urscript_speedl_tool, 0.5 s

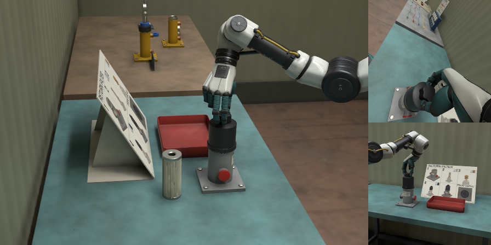R 117 574 1253, 0 100 0, -33 0 -94, 38, tips 17 20 125, 25 72 126, 7 72 125, -10 43 56, -22 42 51. Base. Camera 783, 1 43 90, 100 -2 0

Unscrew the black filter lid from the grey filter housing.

speedl(in_tool([0.000, 0.000, 0.000, -0.01, 0.00, -0.19]), a=5)
rq_move(134)
set_thumb([0.001, -0.066, 0.016])
set_index([0.005, 0.036, 0.006])
set_middle([0.002, 0.035, 0.009])
set_ring([0.000, 0.000, 0.000])
set_little([0.000, 0.000, 0.000])
set_base([0.000, 0.000, 0.000])
